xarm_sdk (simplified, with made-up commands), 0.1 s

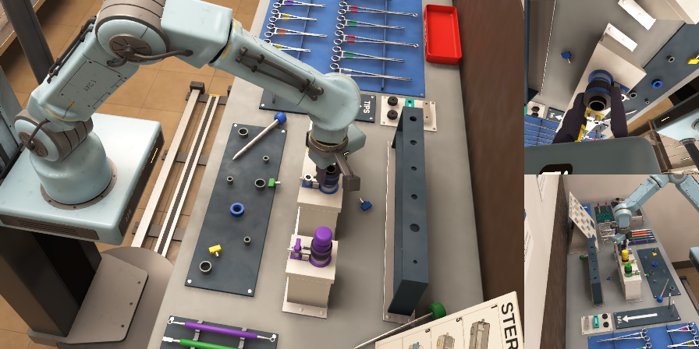R 597 1 162, 0 0 -100, -71 -71 0, 35. Base. Camera 597 -623 917, -12 62 -77, 98 19 0
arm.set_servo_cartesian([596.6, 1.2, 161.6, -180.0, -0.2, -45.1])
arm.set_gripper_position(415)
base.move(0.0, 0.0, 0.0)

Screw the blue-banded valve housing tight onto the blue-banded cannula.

arm.set_servo_cartesian([593.0, 6.7, 160.6, -179.8, -0.3, -66.5])
arm.set_gripper_position(11)
base.move(0.0, 0.2, 0.0)
